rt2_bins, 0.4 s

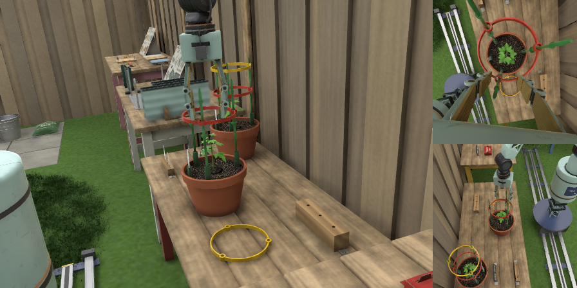R 276 -645 380, 0 1 -100, -34 -94 -1, 81. Base. Camera -845 -318 699, 90 -28 -35, -32 -94 -8

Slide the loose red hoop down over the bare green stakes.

0 127 128 99 128 128 128 138 128 128 128
